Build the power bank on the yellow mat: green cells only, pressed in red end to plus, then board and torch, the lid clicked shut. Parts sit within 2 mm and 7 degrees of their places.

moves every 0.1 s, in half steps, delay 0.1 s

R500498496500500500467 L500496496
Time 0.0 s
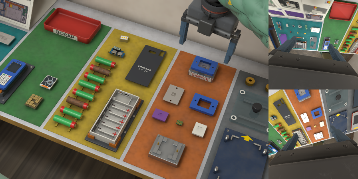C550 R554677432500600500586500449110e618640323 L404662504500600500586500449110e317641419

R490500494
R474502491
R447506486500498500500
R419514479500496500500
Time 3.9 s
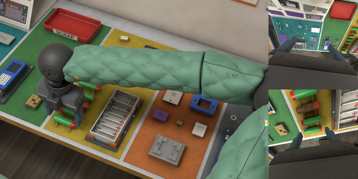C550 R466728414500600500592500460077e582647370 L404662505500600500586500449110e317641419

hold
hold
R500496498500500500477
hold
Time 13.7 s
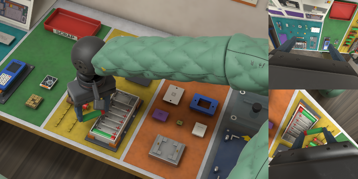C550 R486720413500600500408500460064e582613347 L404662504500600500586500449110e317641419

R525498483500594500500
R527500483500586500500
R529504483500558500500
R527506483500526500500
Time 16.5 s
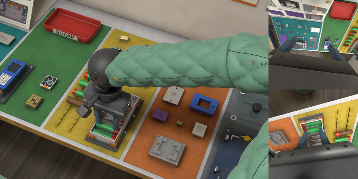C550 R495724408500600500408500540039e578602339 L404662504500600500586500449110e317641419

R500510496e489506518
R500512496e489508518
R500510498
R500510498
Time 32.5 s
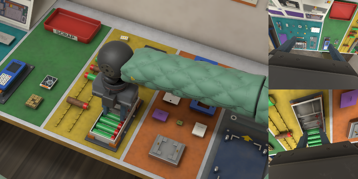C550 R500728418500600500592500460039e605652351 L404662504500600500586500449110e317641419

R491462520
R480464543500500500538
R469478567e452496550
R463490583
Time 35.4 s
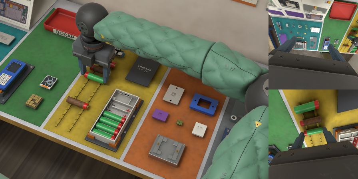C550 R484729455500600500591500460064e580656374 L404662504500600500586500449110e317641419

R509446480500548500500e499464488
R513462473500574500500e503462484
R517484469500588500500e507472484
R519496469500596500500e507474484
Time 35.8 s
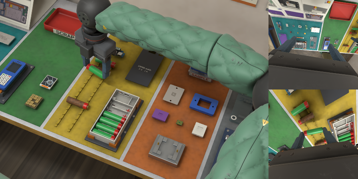C550 R486720452500600500573500431064e582648370 L404662504500600500586500449110e317641419

R517498469500596500500e505470482
R517498467500596500500
R517496467500596500500
R519494467500598500500e501466480
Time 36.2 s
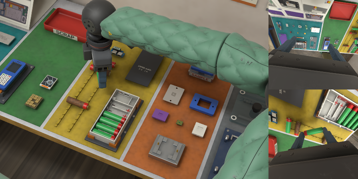C550 R490720445500600500510500401064e584640364 L404662504500600500586500449110e317641419

R517496467500596500500e495460482
R517496467500598500500e495460480
R517496467500596500500e493464482
R519498467500598500500e491462480
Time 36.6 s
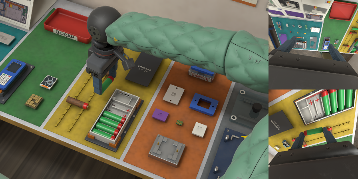C550 R493720439500600500442500419064e585630358 L404662504500600500586500449110e317641419

R519496467500598500500e487458479
R517496467500598500500e485458479
R517496467500598500500e481456479
R519498465500596500500
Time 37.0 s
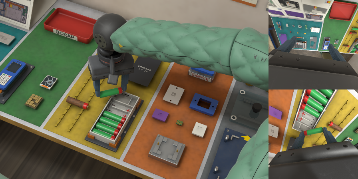C550 R497720432500600500402500478064e584619350 L404662504500600500586500449110e317641419

R519498467500586498500
R519504467500558500500
R515508471500524500500
R511506480
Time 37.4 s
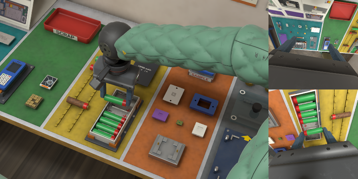C550 R501721425500600500407500537064e581609344 L404662504500600500586500449110e317641419

hold
hold
hold
hold
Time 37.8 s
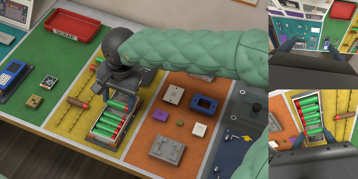C550 R502722423500600500408500540064e582609342 L404662504500600500586500449110e317641419

R502504496
R502512496500502500500
R502516498
R500514498
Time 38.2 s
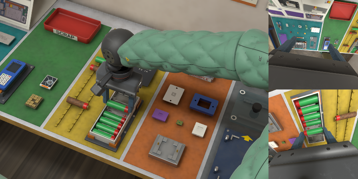C550 R502723423500600500409500540064e582609343 L404662504500600500586500449110e317641419

R500512498
R500510498500500500510
R502506498500500500507
hold
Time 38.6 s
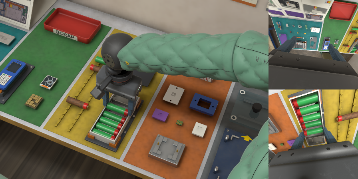C550 R502727423500600500409500541064e582611345 L404662504500600500586500449110e317641419

R500498496
R500496496
R500488496
R500480498500500500468
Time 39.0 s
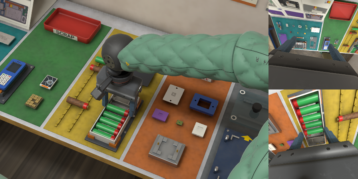C550 R503727423500600500409500541071e582611345 L404662504500600500586500449110e317641419

R500482498
hold
hold
hold
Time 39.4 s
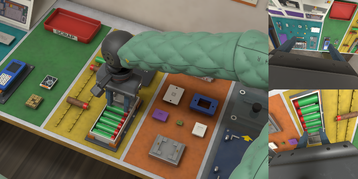C550 R502724423500600500409500541039e582610344 L404662504500600500586500449110e317641419

R500504498e493508514
R500510496e493510516
R500512496e495512518
R500510498
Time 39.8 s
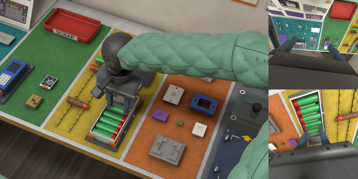C550 R502726423500600500409500541039e581610344 L404662504500600500586500449110e317641419

R500510498
R500514498
R500516498
R500514498
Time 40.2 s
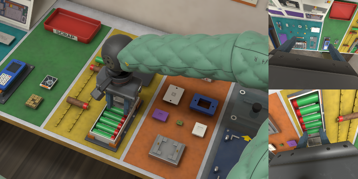C550 R502728423500600500409500541039e581610345 L404662504500600500586500449110e317641419

hold
hold
R500490496
R500472500
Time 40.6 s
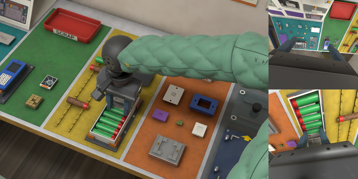C550 R502728423500600500409500541039e581611345 L404662504500600500586500449110e317641419

R495462522
R490462546500500500538
R483478569
R481492583
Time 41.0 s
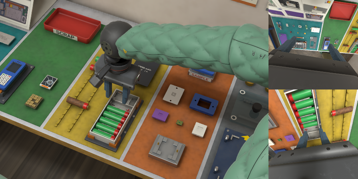C550 R501721430500600499409500541049e580610346 L404662504500600500586500449110e317641419

R480498591e455536566
R480498591
R480496589
R480498589
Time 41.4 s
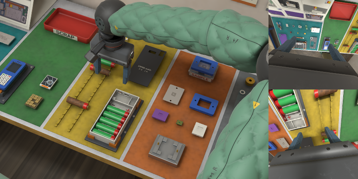C550 R496721450500600499409501541077e572616358 L404662505500600500586500449110e317641419

R480500585
R483502579
R488506560
R493510534
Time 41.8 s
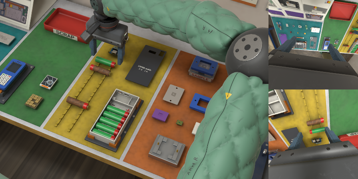C550 R492722469500600499409501541077e563624369 L404662504500600500586500449110e317641419

R498504512
hold
hold
hold
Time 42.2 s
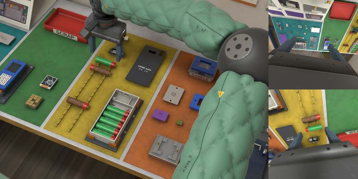C550 R492724471500600499409500541077e560627372 L404662504500600500586500449110e317641419

R500506498
R500516500
R500522498502498500500
R500522498
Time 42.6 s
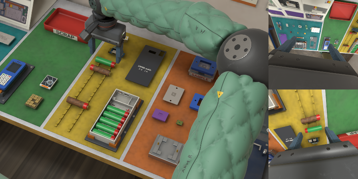C550 R491726472500600500409500541077e560628373 L404662504500600500586500449110e317641419

R502518496
R500514496
hold
hold
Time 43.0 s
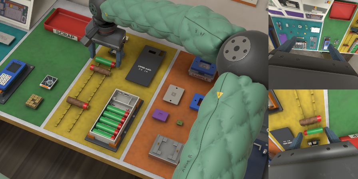C550 R491730472500600500408500540077e560630374 L404662504500600500586500449110e317641419

R502498498500500500477
hold
hold
hold
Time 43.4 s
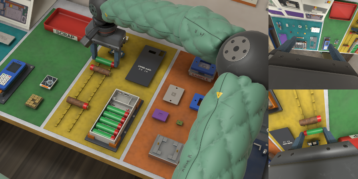C550 R492731472500600500408500540064e560630374 L404662504500600500586500449110e317641419

R500494496
R500480496
R502462492e492494502
R509448472e505478486
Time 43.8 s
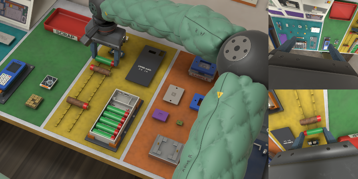C550 R492728472500600500408500540064e560629373 L404662504500600500586500449110e317641419

R516446445e521468469
R525462417e538468458
R530484403e546474454
R532496395e550476450
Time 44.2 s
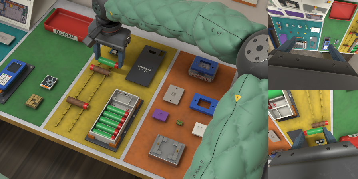C550 R496720459500600501408500540064e566620365 L404662504500600500586500449110e317641419

R532500393e546478450
R530498395
R528500401
R521504427
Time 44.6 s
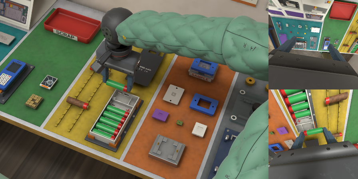C550 R502720437500600501408500540064e577612350 L404662504500600500586500449110e317641419

R514508453
R507506476
hold
hold
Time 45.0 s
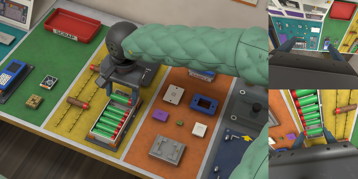C550 R505722428500600500408500540064e582611344 L404662504500600500586500449110e317641419

hold
R502504496
R502512498
R500514498
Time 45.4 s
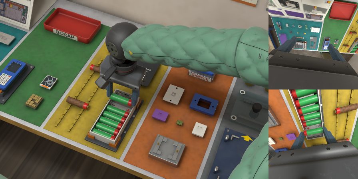C550 R505723428500600500408500540064e582611344 L404662504500600500586500449110e317641419

R500512498
R500512498
R500510498500500500510
R500506498500500500507
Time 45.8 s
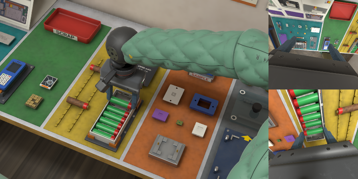C550 R505726428500600500408500540064e582612346 L404662504500600500586500449110e317641419

hold
hold
R500496496
R500488496
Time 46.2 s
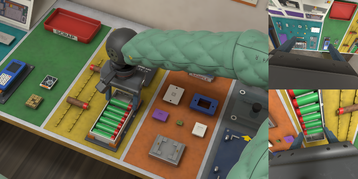C550 R505727428500600500408500540071e582613346 L404662504500600500586500449110e317641419

R500480496500500500468
R500482496
hold
hold
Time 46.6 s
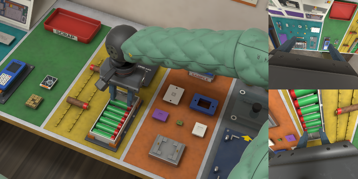C550 R505724428500600500408500540039e582612345 L404662504500600500586500449110e317641419

R502500498
R502504498
R500508496
R500512496
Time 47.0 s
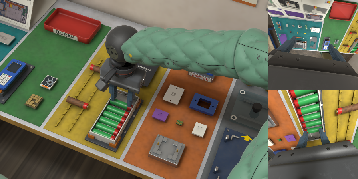C550 R505725428500600500408500540039e582612346 L404662504500600500586500449110e317641419

R500512498
R500510498
R500512498
R500516498e493512518
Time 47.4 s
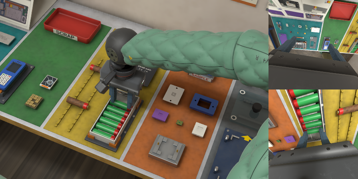C550 R505727428500600500408500540039e582613346 L404662504500600500586500449110e317641419

R500514498
hold
hold
R500490498
R500472502
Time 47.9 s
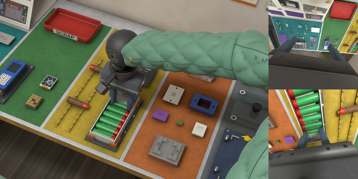C550 R505728428500600500408500540039e582613347 L404662504500600500586500449110e317641419

R499460528
R496464558502500500495
R494478584
R494492600
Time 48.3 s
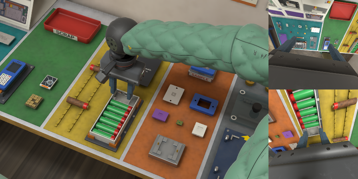C550 R504722435500600500408500540039e580613348 L404662504500600500586500449110e317641419

R493498610e455548574
R493498610e451550574
R494496606e449552572
R494496602e447558570
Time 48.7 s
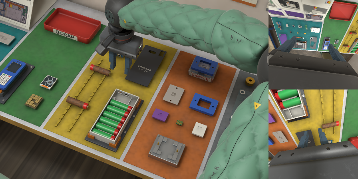C550 R503722458500600500408500540034e572621361 L404662505500600500586500449110e317641419

R494500604e443564572
R494506596e441564568
R497514572e452558558
R498518540e468546539
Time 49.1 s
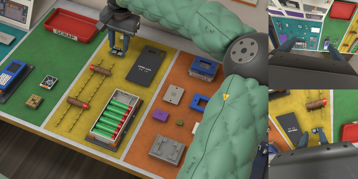C550 R501722480500600500408500540034e561631374 L404662504500600500586500449110e317641419

R501510516e481532525
Re487522517
hold
hold
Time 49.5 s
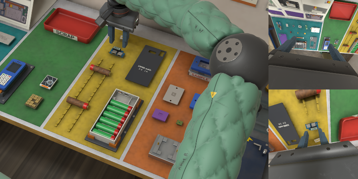C550 R501725486500600500408500540034e559635377 L404662504500600500586500449110e317640419

R496510496
R494522496
R494526496
R498518498500500500479
